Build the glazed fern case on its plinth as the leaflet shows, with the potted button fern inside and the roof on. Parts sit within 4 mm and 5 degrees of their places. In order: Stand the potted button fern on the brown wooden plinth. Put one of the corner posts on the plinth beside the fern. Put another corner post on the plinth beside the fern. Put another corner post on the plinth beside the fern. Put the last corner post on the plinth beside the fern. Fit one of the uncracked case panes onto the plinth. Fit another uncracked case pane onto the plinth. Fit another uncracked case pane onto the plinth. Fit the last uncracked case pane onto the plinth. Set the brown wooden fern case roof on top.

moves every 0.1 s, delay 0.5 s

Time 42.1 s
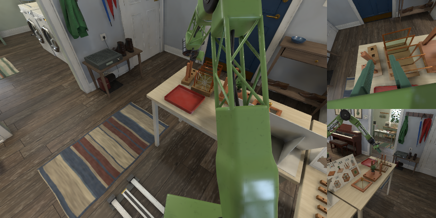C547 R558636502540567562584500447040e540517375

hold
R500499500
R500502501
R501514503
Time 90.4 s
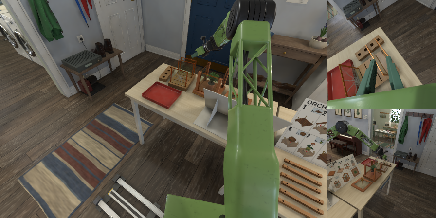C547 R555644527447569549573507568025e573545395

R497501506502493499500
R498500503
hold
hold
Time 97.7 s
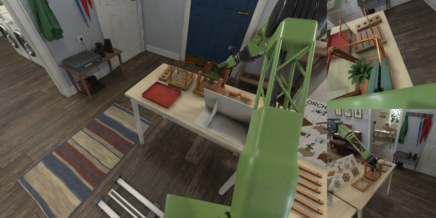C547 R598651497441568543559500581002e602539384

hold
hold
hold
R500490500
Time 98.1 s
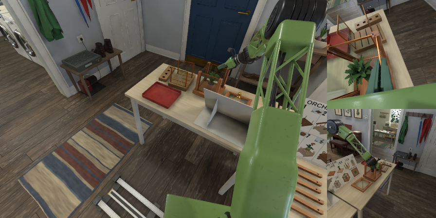C547 R598652498441568543559500581002e603540384

R500473500
R494467502
R484479508
R471494515499499500503
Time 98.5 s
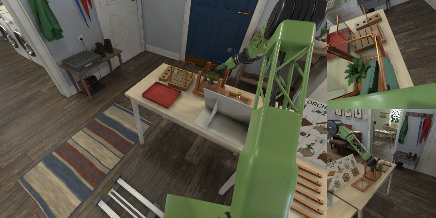C547 R598653497441568543559500581016e603540384

R459500520
R453501523500498500504
R451503524500496500500
R452504524500495500500
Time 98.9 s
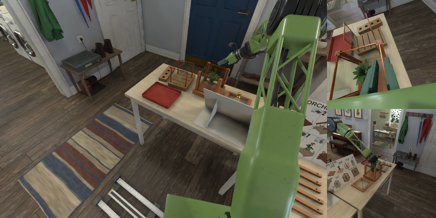C547 R595642499441568544559500581016e599535382

R451503524501495500500
R452502524501496500504
R453503523500496500500
R459502520500497500500
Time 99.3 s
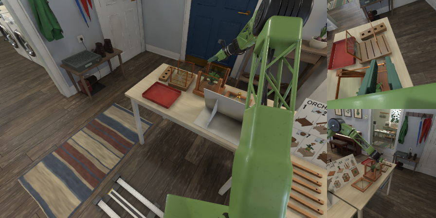C547 R576643508439569541556501583022e589539388

R469502515500498500500
R481500509501499500500
R492500504
R499500501
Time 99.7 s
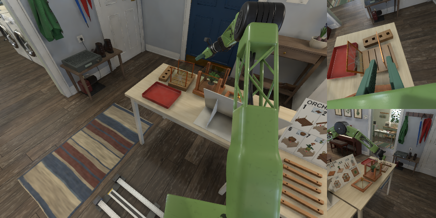C547 R556644519437569536550500586026e577546395

hold
hold
R497511502
R493522503
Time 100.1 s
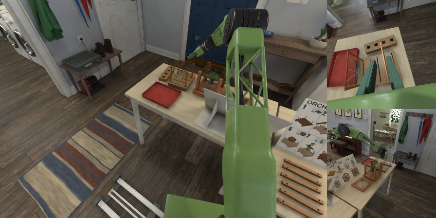C547 R546644523437569535548500587026e572550398

R491528504
R492525503
R494522503500499500500
R496520502
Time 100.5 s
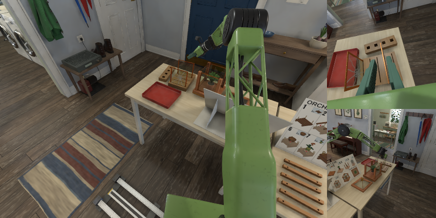C547 R546646524436569536549500587026e572551399

R498510501
R500502500
hold
R500501500500500500474
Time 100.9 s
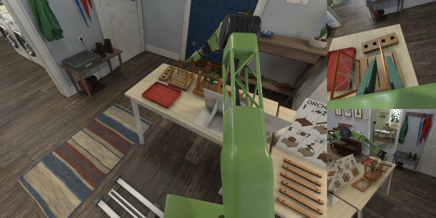C547 R543657525436569535548500588026e570558403

hold
hold
hold
hold
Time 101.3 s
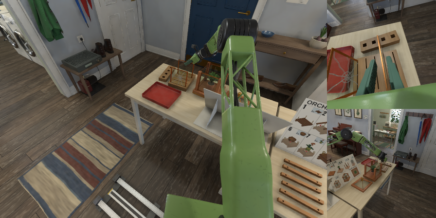C547 R542660526436569535548500588026e570559404

hold
hold
hold
hold
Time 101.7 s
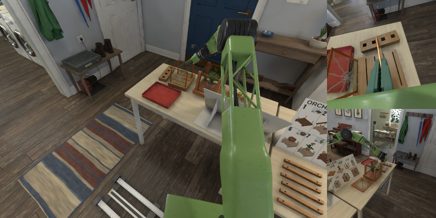C547 R542660525436569535548500588003e570559404

hold
R500485500
R501469499
R504455496500501500500
R508452493500502500500
R513452489501507501500
R516454487502513501500
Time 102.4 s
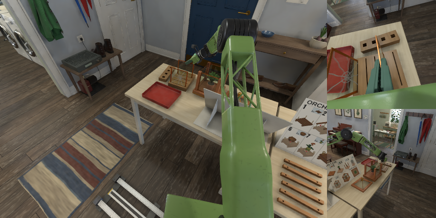C547 R542658525436569535548500588002e570558403

R519456485502517502500
R520458485501517501500
R521461485501518501500
R519466486501518501500
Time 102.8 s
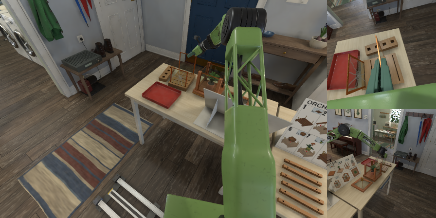C547 R545638523438568538552500585002e571545395

R518471488501518501500
R517475489501518501500
R516479490501519501500
R515483490501519501500
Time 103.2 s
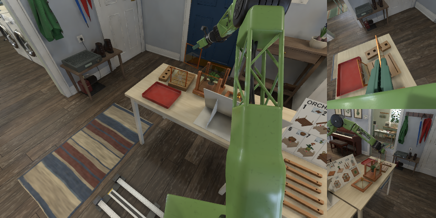C547 R554620516448566555572499569002e571525381

R514487491501518501500
R514489491501518501500
R514493491500518501500
R513495491500519501500
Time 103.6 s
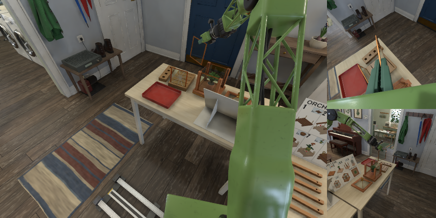C547 R561609511464564568588500547002e569512369

R514499490499519501500
R515500489499518501500
R518501486499518501500
R520501483499519500500
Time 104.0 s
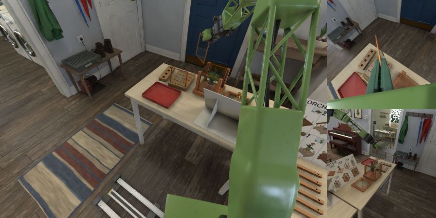C547 R568604507483562576598501521002e566504361

R522502480498519500500
R523503478498518500500
R525505476498518500500
R527505474498518500500
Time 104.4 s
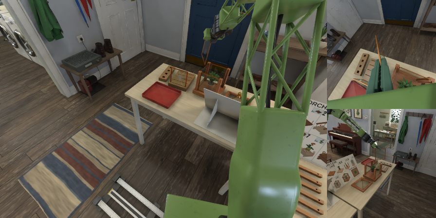C547 R575604502503563577600503494002e562501357

R530506470497518500500
R531506468496518500500
R527506473497514500500
R520505480498510499500
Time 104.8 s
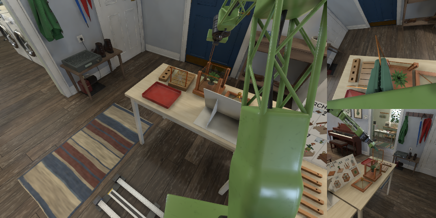C547 R585605493523565572594503467002e561497353

R511503489
R503500497499502500500
hold
hold
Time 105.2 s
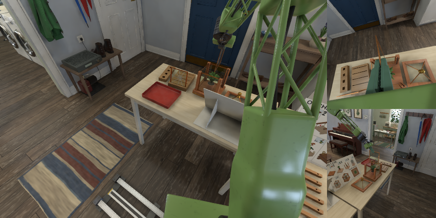C547 R597607480540568562583501445002e562495349

R506502495
R513504490
R515504489
R510504491
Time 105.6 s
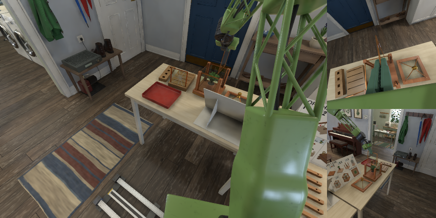C547 R600608477543569558580500440002e562494349

R506505494
R504506497
R502508499
R500509500
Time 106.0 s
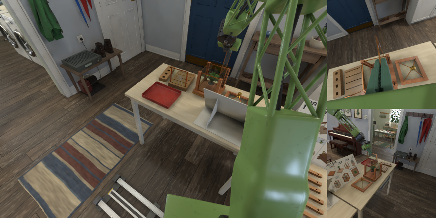C547 R604610474543569558581500441002e564494347

R500506500
hold
hold
hold
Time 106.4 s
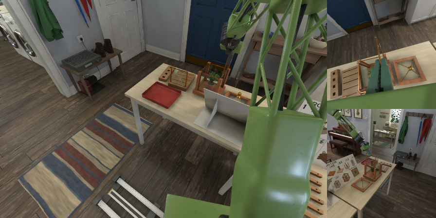C547 R606612472543569558581500441002e566494348

R499514500
R499529499
R500541501
R500544499
R500548500
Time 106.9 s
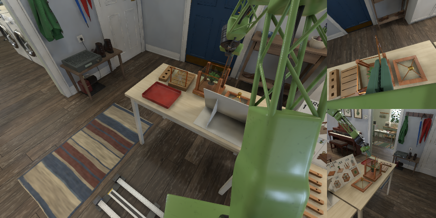C547 R606614472543569558581500441002e566495349

R500547500
R500541499
R500534499
R500526499
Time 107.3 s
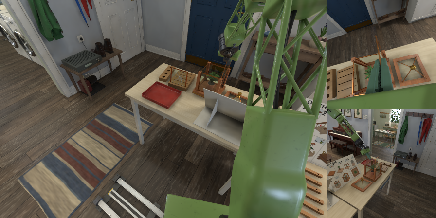C547 R606627472543569558580500441002e567501358

R500518500
R500508499
R500502500
hold
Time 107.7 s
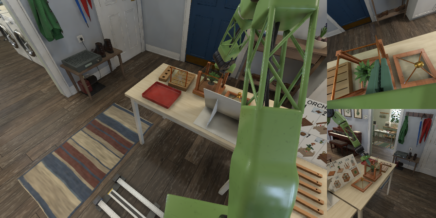C547 R606646472543569558581500441002e569511368

hold
R500501500500499500510
hold
hold
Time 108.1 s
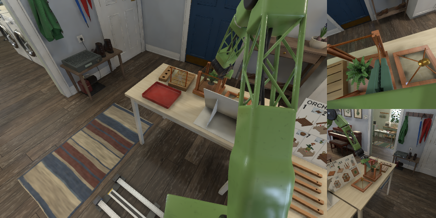C547 R606653472543569559581500441002e569514371

hold
R500490500
R500473500
R503468495
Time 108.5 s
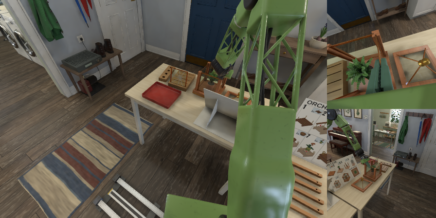C547 R606653472543569559581500441010e569514371

R509481486500501500500
R517496478500502500500
R521503471499503500500
R524509465499506501503
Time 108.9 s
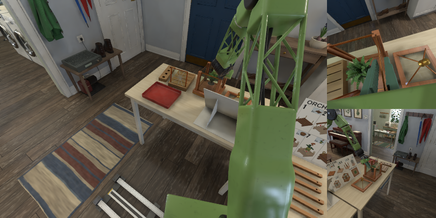C547 R606650472543569559581500441016e569511367

R527516462499508501500
R526524463499510501521
R524530466499511501500
R518532474498509500524
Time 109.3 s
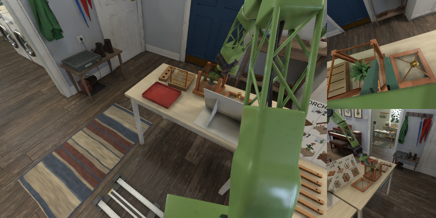C547 R611643465544569558580500440016e572505361

R512528483499507500500
R506520491
R503509496
R500502498499501500500
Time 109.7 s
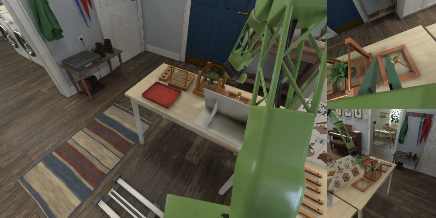C547 R622651449549570552572501430033e578507362

R499500500
hold
hold
R506511506
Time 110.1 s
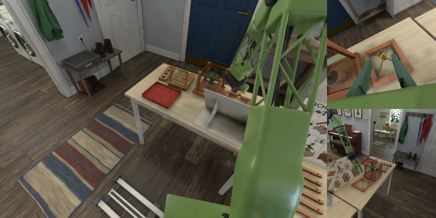C547 R627661442553571547566500425050e581512366

R513523511
R516529515500499501500
R515525514
R514521512
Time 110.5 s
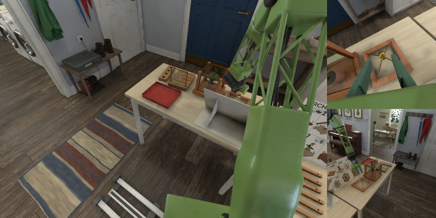C547 R626661442554571546565500424050e581512366

R512518510
R506508506
hold
hold
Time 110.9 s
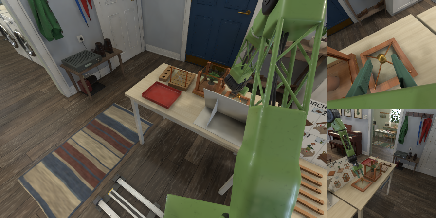C547 R632671447553571546566500425050e586521374

R500500499500500500460
R500500500500500500460
R500500500500500500460
R500500500500500500461
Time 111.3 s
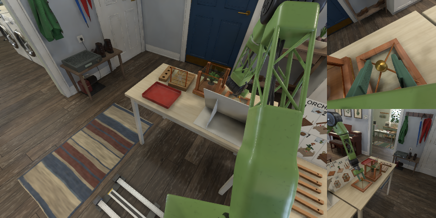C547 R636677451553571546566500425050e589525377

R500500500
hold
hold
hold
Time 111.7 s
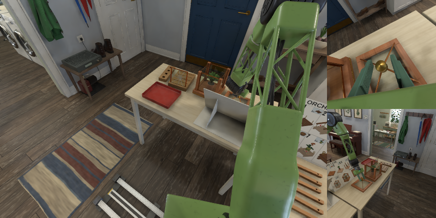C547 R636677451553571546566500425033e589525377

R500486500
R500471500
R500456499
R500450500
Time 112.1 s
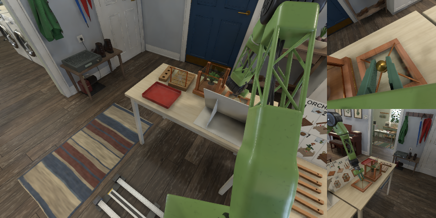C547 R636677451553571546566500425023e589525377

R500446500
R499446500
R498448501
R497448503
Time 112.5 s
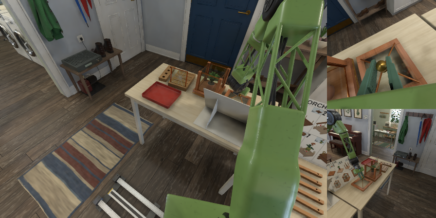C547 R636668451553571546566500425023e587518371

R495448505
R491449508
R484455513
R478463518
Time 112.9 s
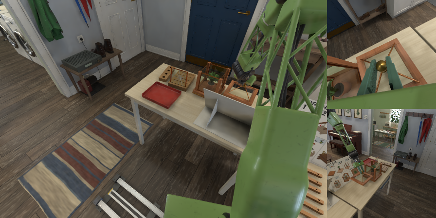C547 R635646450552572546566500425023e583504357

R475479520
R473492521
R469501525
R464505528
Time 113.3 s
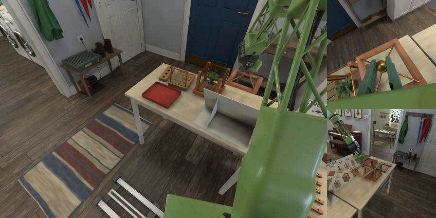C547 R632624453552572546566500425023e577495346

R461508531
R463511530
R469512524
R477509518
